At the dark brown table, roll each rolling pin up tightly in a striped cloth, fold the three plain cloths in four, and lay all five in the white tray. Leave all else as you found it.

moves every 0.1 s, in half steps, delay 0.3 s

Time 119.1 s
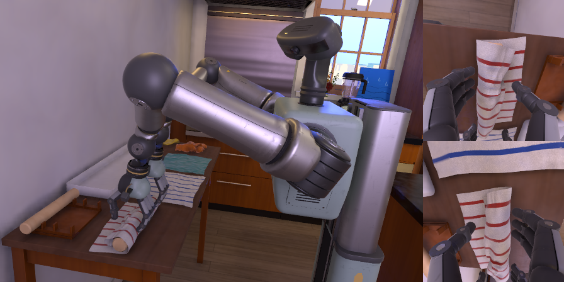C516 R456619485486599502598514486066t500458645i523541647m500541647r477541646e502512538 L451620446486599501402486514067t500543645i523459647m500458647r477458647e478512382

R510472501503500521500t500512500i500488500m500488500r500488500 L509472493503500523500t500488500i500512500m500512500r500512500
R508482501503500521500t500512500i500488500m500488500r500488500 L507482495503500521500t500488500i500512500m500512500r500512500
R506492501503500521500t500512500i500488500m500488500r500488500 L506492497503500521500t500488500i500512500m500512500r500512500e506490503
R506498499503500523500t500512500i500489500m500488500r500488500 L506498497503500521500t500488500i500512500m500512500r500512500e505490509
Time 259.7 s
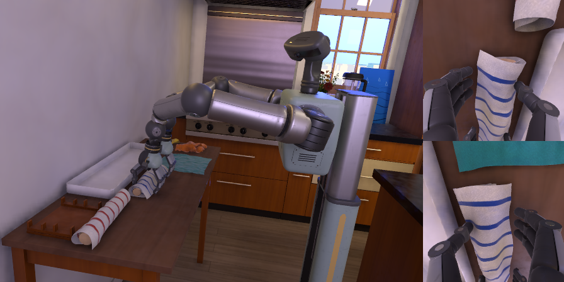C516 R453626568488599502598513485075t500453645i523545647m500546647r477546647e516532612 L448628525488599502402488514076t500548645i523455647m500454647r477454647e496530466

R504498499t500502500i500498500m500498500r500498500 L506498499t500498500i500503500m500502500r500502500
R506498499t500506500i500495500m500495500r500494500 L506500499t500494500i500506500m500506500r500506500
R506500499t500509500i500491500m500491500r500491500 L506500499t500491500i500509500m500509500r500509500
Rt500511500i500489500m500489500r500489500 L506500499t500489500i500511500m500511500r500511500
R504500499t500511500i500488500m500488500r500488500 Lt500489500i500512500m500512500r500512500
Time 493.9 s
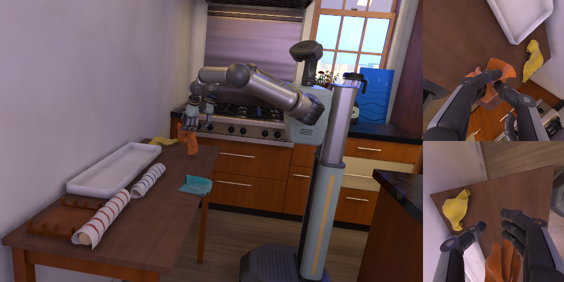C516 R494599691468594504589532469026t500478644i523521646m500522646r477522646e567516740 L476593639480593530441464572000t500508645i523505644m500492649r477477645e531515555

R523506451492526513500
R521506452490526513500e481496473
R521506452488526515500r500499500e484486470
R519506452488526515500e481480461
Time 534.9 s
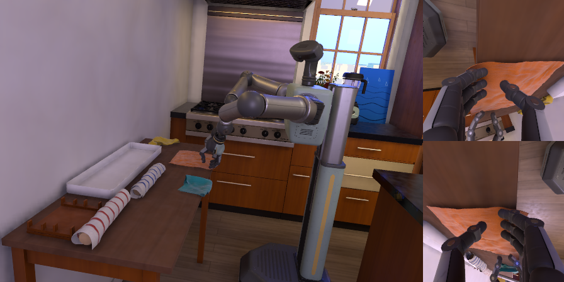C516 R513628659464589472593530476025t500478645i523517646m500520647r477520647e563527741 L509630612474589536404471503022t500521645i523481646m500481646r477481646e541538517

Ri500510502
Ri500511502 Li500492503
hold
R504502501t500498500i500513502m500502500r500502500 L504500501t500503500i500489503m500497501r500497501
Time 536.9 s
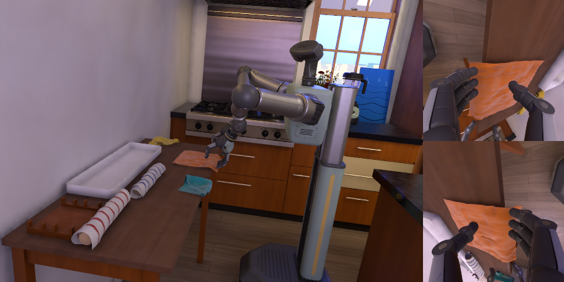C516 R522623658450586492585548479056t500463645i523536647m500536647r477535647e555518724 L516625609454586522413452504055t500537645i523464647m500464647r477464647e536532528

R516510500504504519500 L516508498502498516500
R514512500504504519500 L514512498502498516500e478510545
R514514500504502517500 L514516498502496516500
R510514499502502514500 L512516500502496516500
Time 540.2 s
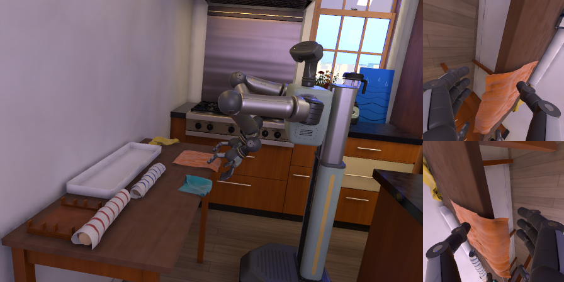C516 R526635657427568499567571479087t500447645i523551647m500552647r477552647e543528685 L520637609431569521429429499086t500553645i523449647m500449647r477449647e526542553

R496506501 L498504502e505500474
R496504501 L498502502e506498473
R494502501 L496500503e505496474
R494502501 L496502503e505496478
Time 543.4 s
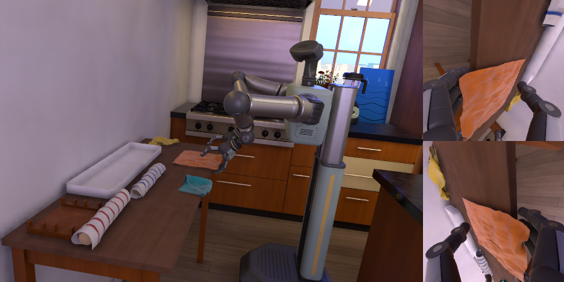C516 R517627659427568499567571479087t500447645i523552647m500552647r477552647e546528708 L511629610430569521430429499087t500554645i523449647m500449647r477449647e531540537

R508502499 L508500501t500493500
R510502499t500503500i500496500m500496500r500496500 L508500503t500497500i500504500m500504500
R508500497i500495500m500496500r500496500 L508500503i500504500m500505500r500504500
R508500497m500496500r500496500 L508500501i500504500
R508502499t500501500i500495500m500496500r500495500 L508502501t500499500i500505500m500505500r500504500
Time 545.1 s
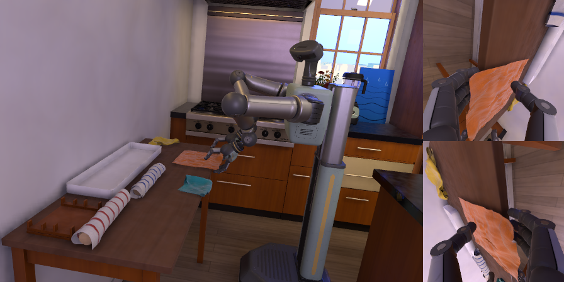C516 R521629658427568499567571479056t500460645i523533647m500534647r477533647e544526698 L515631610430568521430429499055t500540645i523467647m500468647r477464647e529542541

R508500499t500505500i500494500m500494500r500494500e499494490 L508500501t500495500i500506500m500506500r500506500
Rt500505500i500494500m500494500r500494500e500490482 L508500501t500494500i500506500m500506500r500506500
R506502499t500505500i500494500m500494500r500494500e500488482 L508502501t500494500i500506500m500506500r500506500
R506502499t500506500i500494500m500494500r500494500e502488482 L508502501t500494500i500506500m500506500r500506500
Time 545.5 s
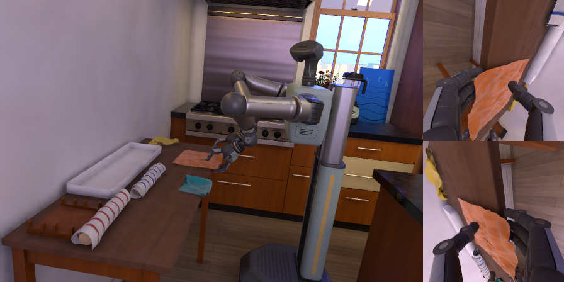C516 R523629657427568499567571479044t500465645i523526647m500527647r477527647e544526696 L515631610430568521430429499043t500535645i523474647m500474647r477471647e528543543

R506502499t500506500i500494500m500494500r500494500 L508502503t500494500i500506500m500506500r500507500
R508504499t500506500i500494500m500494500r500494500 L508502503t500494500i500506500m500506500r500507500
R508504499t500506500i500494500m500494500r500494500 L508502503500500500500t500494500i500506500m500506500r500507500
R508504499t500506500i500494500m500494500r500494500 L510502501t500494500i500506500m500506500r500507500
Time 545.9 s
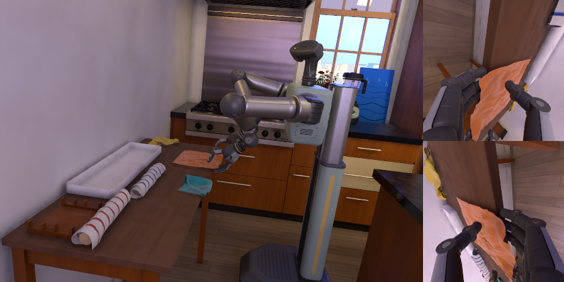C516 R523630657427568499567571479032t500471645i523519647m500520647r477520647e544524691 L517632610430569521430429499030t500529645i523480647m500481647r477478647e528544545

R506502499t500506500i500494500m500494500r500494500 L510502501t500494500i500506500m500506500r500507500e497496510
R506502499t500506500i500494500m500494500r500494500 L508502503t500494499i500506499m500506499r500507499e496488516
R508504499t500506500i500494500m500494500r500494500 L508502503t500494499i500506499m500506499r500507499e495488520
R508504499t500506500i500494500m500494500r500494500 L510504501t500494500i500506500m500506500r500506500e495490520
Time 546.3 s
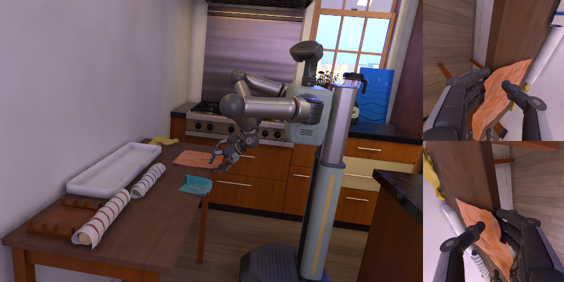C516 R525631657427568499567571479019t500477645i523513647m500514647r477513647e543525689 L518633610430569521430429499017t500522645i523487647m500488647r477486647e527544547

R506500499t500506499i500494499m500494499r500494499e501498492 Lt500495500m500505500r500505500e498492514
R504500501t500506499i500494499m500493499r500493499e504490488 Lt500495500i500505500m500505500r500505500
R504500501t500505500i500495500m500494500 L506500501t500495500i500506500m500505500r500506500
Rt500505500m500496500 L506498503t500495500
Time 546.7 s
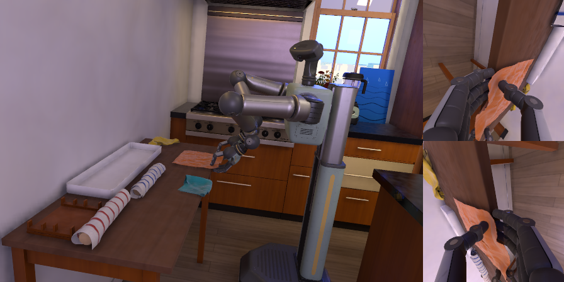C516 R525632656427568499567571479006t500484645i523506647m500507647r477507647e543525686 L518634610430568521430429499004t500516645i523494647m500494647r477493647e526542551

Rt500505500i500498500 Lt500494500
Rt500507499 Lt500493499
Rt500504498i500498499m500495498 Lt500493499
Rt500508496i500497498m500493497r500497499 Lt500494498i500502499m500506498r500502499
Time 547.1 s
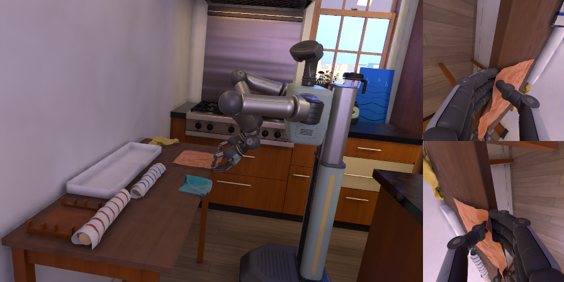C516 R526632656427568499567571479000t500486646i523501647m500504648r477501646e543525685 L519634610430568521430429499000t500513646i523499647m500497648r477498647e526542552

Rt500512495i500495498m500490496r500495498 Lt500491496i500503498m500508497r500504498
Rt500513494i500495498r500495498 Lt500487493i500505497m500510495r500506497
hold
Rm500489495
R504498501 Lt500489495
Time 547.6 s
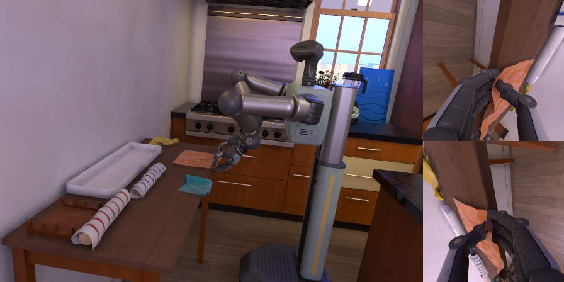C516 R526632656427568499567571479000t500488646i523497645m500505648r477498645e543525685 L518634610430568521430429499000t500511646i523502646m500495649r477501646e526542552

hold
R504498501
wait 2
R502492502500500498500 L502490500500500498500
R497484504501500496500 L498482502
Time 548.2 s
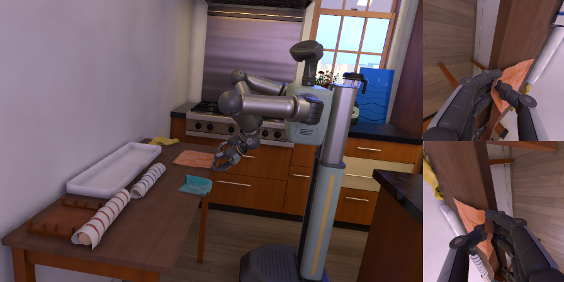C516 R526632656427568499567571479000t500490645i523494644m500506649r477496645e543524685 L519634610430568521430429499000t500509645i523505644m500494648r477504645e526542552

R495478505499500496500 L494476503499500496500
R493478507499500494500 L491476505499500494500
R491478505499498492500e516476573 L490476503499502492500
R487478504499498492500e517488583 L488476502499502492500
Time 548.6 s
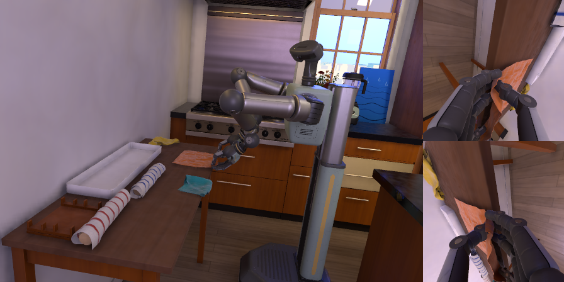C516 R525630657429570499569570479000t500490645i523494644m500506649r477496645e545521691 L517631610432570521428430499000t500509645i523505644m500494648r477504645e527539547

R485476504497498492500e520498589 L485474504499502492500
R481474508497498490500e525494584 L481474506497502490500
R477474507498498486500e529488570 L475474505496502487500
R473472506500498484500 L471472502496502485500
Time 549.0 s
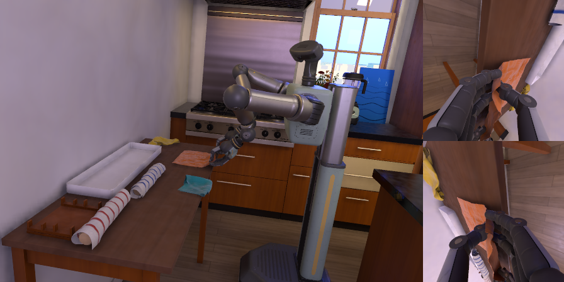C516 R521625658433574498573565479000t500490645i523494644m500506649r477496645e548517707 L514626611436574521424435500000t500509645i523505644m500494648r477504645e531534538

R471474506500498484500 L471474502496502483500e515474480
R471476506498498484500 L471476502496502483500e512474487
R471478506498496482500 L471478504496504483500
R471480508498496482500 L469478504494504483500
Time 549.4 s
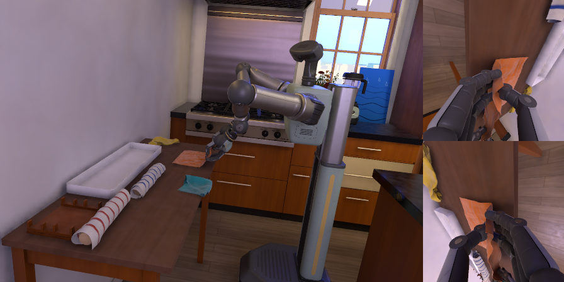C516 R515620660442581497580556480000t500490645i523494644m500506649r477497645e554513719 L508621611445582519417444504000t500509645i523505644m500494648r477504645e534528533

R471482506498498482500 L469482504494502483500
R471484506498498482500 L471484504496502481500
R473486508498498482500 L471486502496502481500
R473488506500498484500 L471490502496502483500
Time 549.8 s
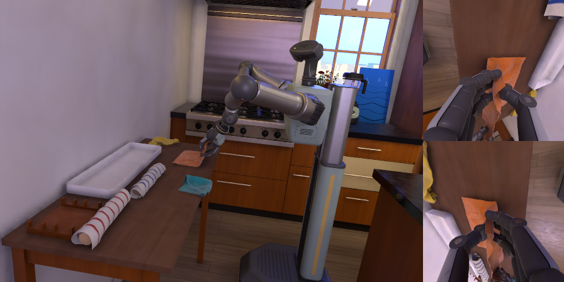C516 R509616661454589495588544482000t500490645i523494644m500506649r477497645e558512725 L501617613457589517411455508000t500509645i523505644m500494648r477504645e535524532

R473494506500498484500 L473494504496502485500
R473500508500498484500 L473500504496502485500
R473504508500500484500 L473504502496500485500
R475504509500500486500 L473504502496500485500
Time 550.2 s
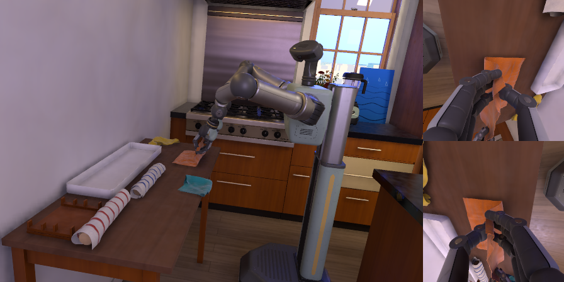C516 R503614662467594494593532483000t500490645i523494644m500506649r477497645e558512725 L495615613469594516406468510000t500509645i523505644m500494648r477503645e534523535

R475506507500498486500 L473504502494502485500
R475506507500498486500 L475508503494502485500
R477510507500500486500 L476510501496500487500
R477512505500500488500 L476512501496500487500
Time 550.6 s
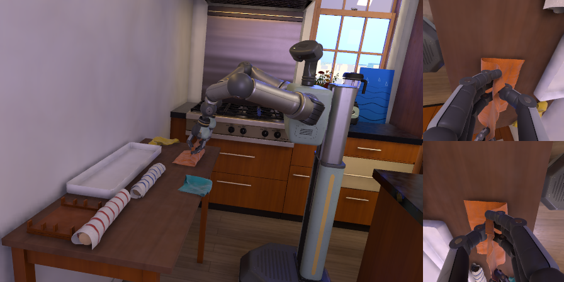C516 R496615663478597493597521484000t500490645i523494644m500506649r477497645e555514721 L489616614481597513403479512000t500509645i523505644m500494648r477503645e532523541

R477514505502500488500 L478514501495500489500
R479516505502500488500 L480516501497500490500
R481516504501500490500 L482518500497500490500
R483516504501500490500 L482520500495500489500
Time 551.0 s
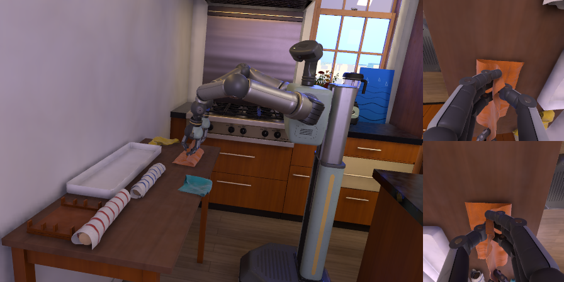C516 R491618664489599493598510485000t500490645i523494644m500506649r477497645e552517716 L483619615491599510401489513000t500509645i523505644m500494648r477503645e529525549

R485516506501500490500 L484518500495502491500
R485514506501500492500 L486514500495500491500
R487514504501500492500 L488514500497500492500
R490512503501500492500 L488514500497500492500
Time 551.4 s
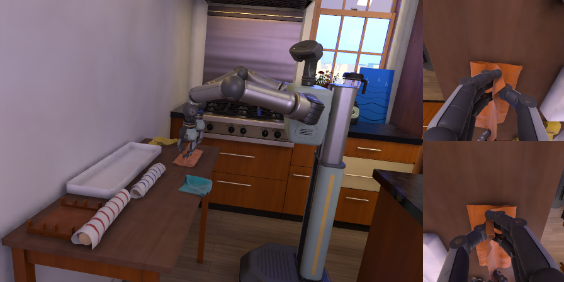C516 R487621665497600493599502486000t500490645i523494644m500506649r477497645e548521709 L479623616499600508401498515000t500509645i523505644m500494648r477503645e527528557

R490512503501500492500 L490512499497500494500
R492512503501500492500 L492512499497500494500
R494512503501500494500 L492512499497500494500
R496510503501500494500 L494510499497500496500
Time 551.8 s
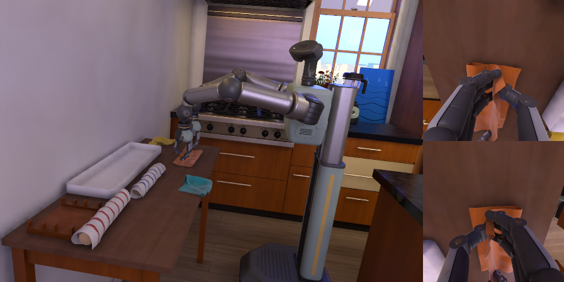C516 R484624665504600493599495486000t500490645i523494644m500506649r477497645e545524702 L476626616506600506401505515000t500509645i523505644m500494648r477503645e526530564

R497506504e492524481 L498506498
hold
hold
L504498499
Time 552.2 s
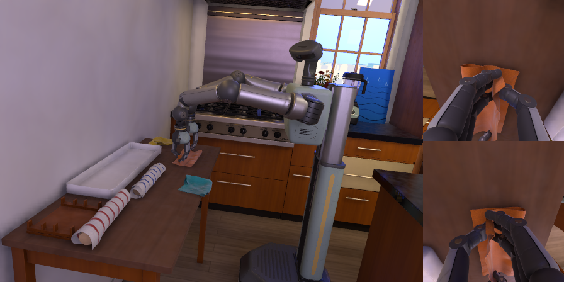C516 R482627665508599493599491486000t500490645i523494644m500506649r477497645e544528698 L474628616509599504401509515000t500509645i523505644m500494648r477503645e525533570

R504500503
R506502503 L504500499
R508502503 L506502497
R510502503 L510502497
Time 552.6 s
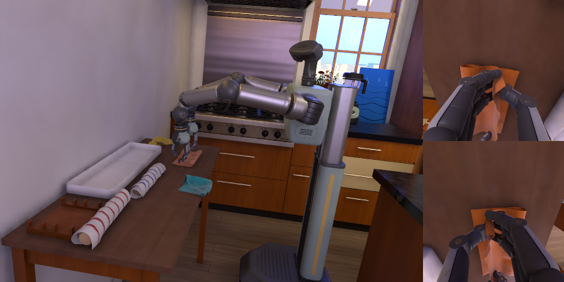C516 R482627665508599493599491486000t500490645i523494644m500506649r477497645e543528698 L474628616509599504401508515000t500509645i523505644m500494648r477503645e525533570

R510502503 L510502497
hold
hold
R504500503 L503500496
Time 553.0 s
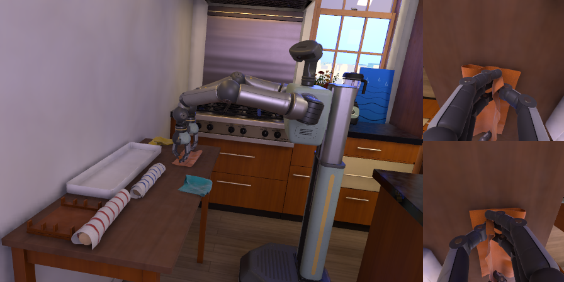C516 R483627666508599493599491486000t500490645i523494644m500506649r477497645e544528699 L475629616509599504401509515000t500509645i523505644m500494648r477503645e525533569

hold
Ri500501500m500489495 Lr500502499
Rt500503498i500509502m500497497r500506501 Lt500498498i500491502m500502498r500494501
Rt500488500i500524503m500513498r500516501 Lt500512500i500479503m500487499r500484501
Rt500478500i500527502m500519498r500529501 Lt500522500i500468502m500481498r500473501
Rt500477501i500528501r500524501 Lt500524500i500475501m500482498
Rt500484500i500519500m500517500r500519500 Lt500517500i500481500m500483499r500481500
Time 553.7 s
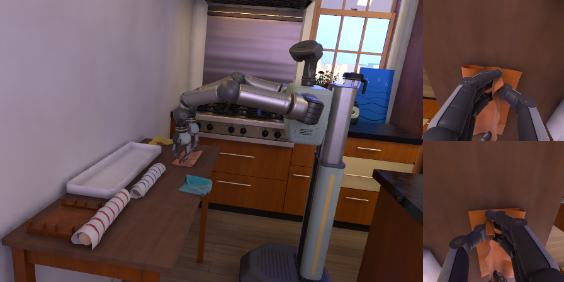C516 R483627666508599493599491486000t500490644i523498645m500507648r477500646e544528699 L475629616509599504401509515000t500509645i523501645m500494648r477500646e525533569

Rt500492500r500511500 Lt500508500m500489500r500488500
Rt500497500 Lt500503500
Lr500496500
hold
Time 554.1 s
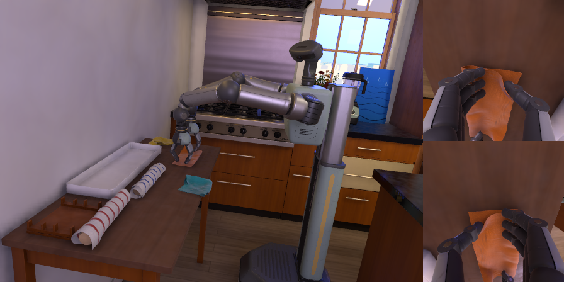C516 R483627666508599493599491486040t500469645i523528647m500527647r477526647e544528699 L475629616509600504401508514040t500531645i523473647m500473646r477475646e525533569

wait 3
L504496501
R504496501
L502496498
R502496500 L502496498
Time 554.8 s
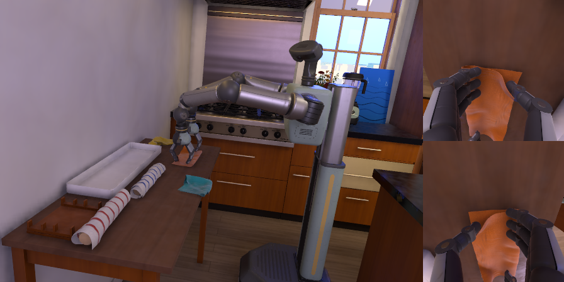C516 R483627666508599493599491486046t500467645i523531647m500531647r477531647e544528699 L476629616509600504401508515045t500532645i523469646m500469646r477469646e525533569

R500496500 L500496500
R500494500 L500494500
R500494500 L500494500
R500494500 L500494500
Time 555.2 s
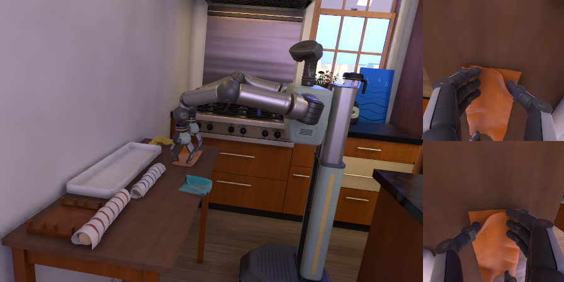C516 R483627666508599493599491486046t500467645i523531647m500531647r477531647e544528699 L475629616509600504401508514045t500532645i523469646m500469646r477469646e525532569

R500494502 L500494500
R500492502 L500492500
R500492502 L500492500
R500492500 L500492502
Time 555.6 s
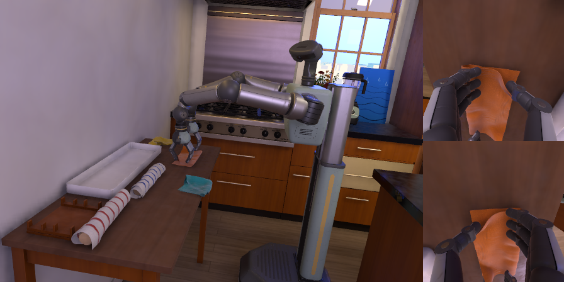C516 R483626666508599493599491486046t500467645i523531647m500531647r477531647e544528698 L475628616509600504401508515045t500532645i523469646m500469646r477469646e525532570

R498492500 L500492502
R498490502 L498490500
R500490502 L498490500
R500490500 L500490500
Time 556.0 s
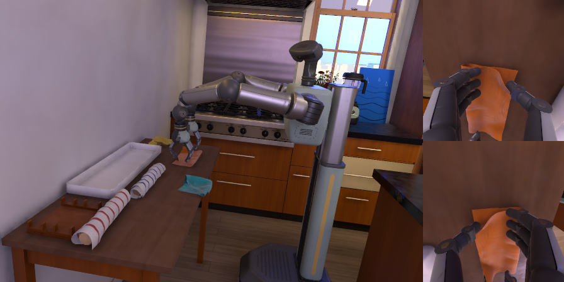C516 R482625666508599493599491486046t500467645i523531647m500531647r477531647e544527697 L474626616509600504401508514045t500532645i523469646m500469646r477469646e525532571

hold
hold
R504498501
hold
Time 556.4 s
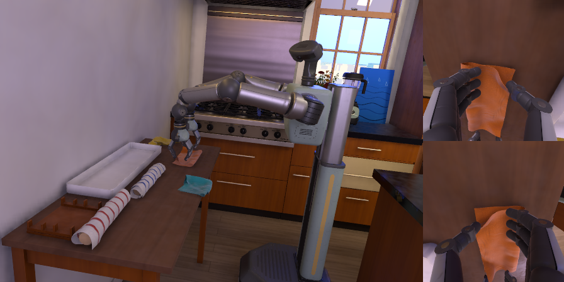C516 R481623666508599493599491486046t500467645i523531647m500531647r477531647e544527697 L473625616509600504401508514045t500532645i523469646m500469646r477469646e526531571

hold
hold
L502498498
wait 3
R498496502 L496496499t500504500i500496500m500497500r500496500
R492494503 L492494499t500507500i500493500m500493500r500493500
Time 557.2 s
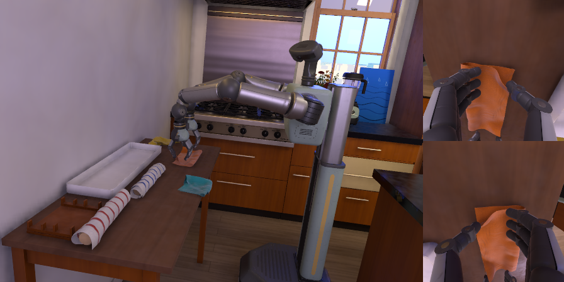C516 R481623666508599493599491486046t500467645i523531647m500531647r477531647e544527697 L473625616509600504401508515045t500532645i523469646m500469646r477469646e526531571

R489492505500500502500 L490492497t500510500i500490500m500490500r500490500
R491492507 L490490497500500502500t500512500i500489500m500488500r500489500
R493488507502500502500 L494488499t500513500i500488500m500488500r500488500
R497486506502500502500 L496488499500500502500t500513500i500488500m500488500r500488500
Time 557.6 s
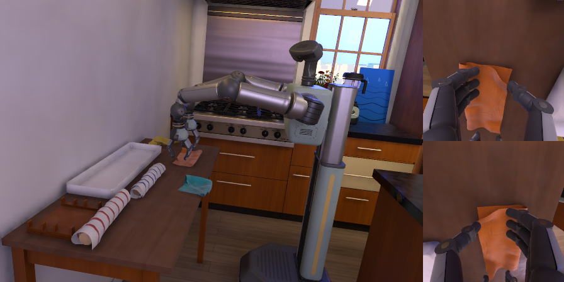C516 R479622667508599493599491486046t500467645i523531647m500531647r477531647e543527695 L471624616509600504401508514056t500537645i523464647m500464646r477464647e526531573

R499484506499500504500 L498484498500504502500t500513500i500488500m500488500r500488500
R499482508499500506500 L501480496501508504500t500512500i500489500m500489500r500489500
R500478512501500506500 L500478498501514504500
R502476512501500506500 L500476498499518504500
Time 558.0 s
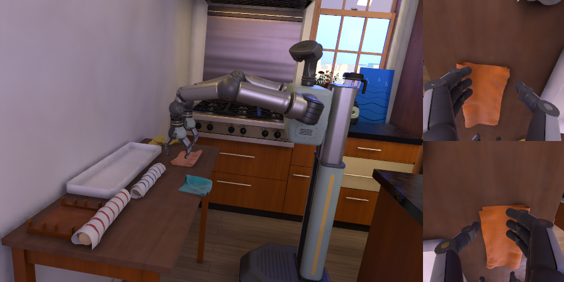C516 R477620668506600494599493486046t500467645i523531647m500531647r477531647e544526695 L469621615508600504401507516084t500551645i523450647m500449647r477450647e526530574

R504478513501500506500 L502476498499522504500
R504480517501502506500 L502480498499524504500
R506480519501502506500 L504484501499526504500
R510484519501500508500 L505488505499526504500e505484511
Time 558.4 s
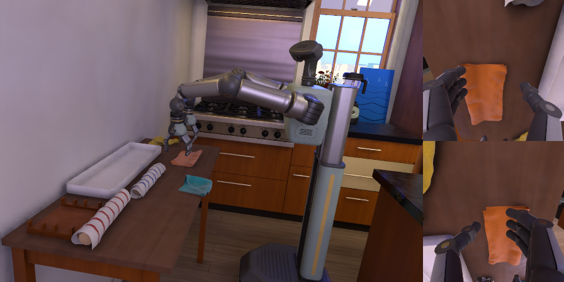C516 R477615671501600494599498486046t500467645i523531647m500531647r477531647e546522700 L468617615505600503404504529098t500559645i523443647m500442647r477443647e527526573

R513484522501500508500 L507490509499528504500
R517484526501500508500 L510490515499530504500
R520486529501500508500 L512490518499532504500
R522488531501500508500 L513490520499534504500
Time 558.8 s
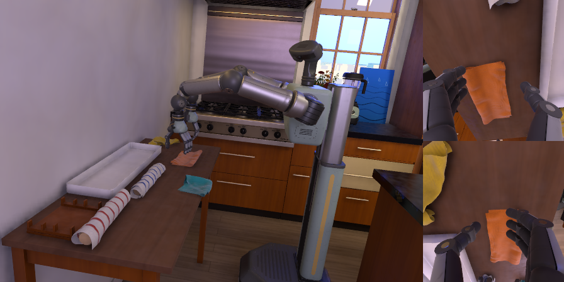C516 R478611675495600495599504485046t500467645i523531647m500531647r477531647e549518708 L469614616503600502412502548099t500559645i523443647m500442647r477443647e528522573

R522488531501500508500 L513492520498536502500
R524488531501500508500 L513494522498536502500
R524488531501502506500 L513494524500536502500
R524490531501502506500 L515496522500534502500
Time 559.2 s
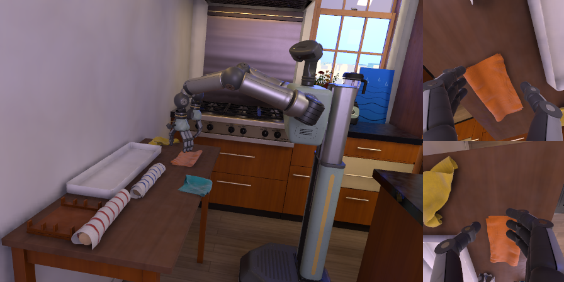C516 R482609682489599496598511486046t500467645i523531647m500531647r477531647e554515718 L471612620501600501427500569099t500559645i523443647m500442647r477443647e529518575

R522490529501500506500 L515496520500534502500
R521490525501500506500 L514496518500532502500e498508516
R521490523501500506500 L512498518500530500500
R519490521 L512502516500528500500
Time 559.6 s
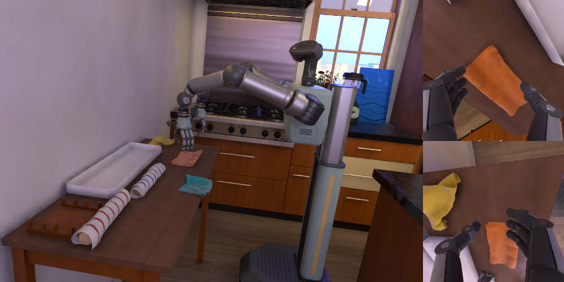C516 R486607689483599497598516485046t500467645i523531647m500531647r477531647e560513728 L473612625500600500448500585099t500559645i523443647m500442647r477443647e530516578

R519492521501500504500 L512500516500528500500
R520492519501500504500 L514500516500528500500
R520492517499500504500 L514504516500528500500
R520492517499500504500e520494519 L514506516500526500500
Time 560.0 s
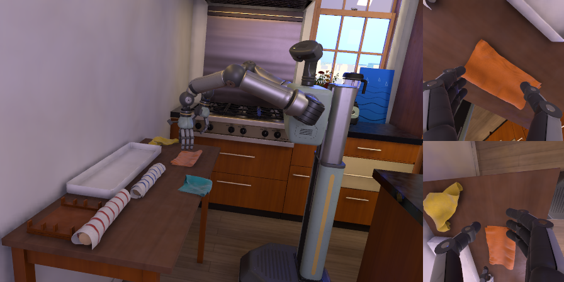C516 R490605694480598498597520485046t500467645i523531647m500531647r477531647e565511734 L475612629500600500468500595099t500559645i523443647m500442647r477443647e530516581

R520492517501500504500 L514506516500526500500
R520492515501500504500 L514506514502526500500
R522494515 L514508514502526500500
R522494515500500502500 L514510514500524500500e496516512
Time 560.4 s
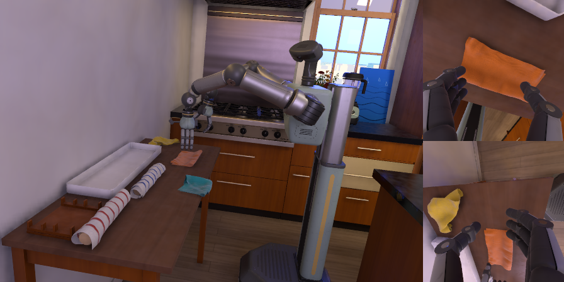C516 R494604698476597498596523485046t500467645i523531647m500531647r477531647e570510739 L478613634500600499489501599099t500559645i523443647m500442647r477443647e531515583

R520494515502500502500 L514510516500524500500e496518512
R518494513502502502500 L512510514500522500500
L509506507500514500500
hold
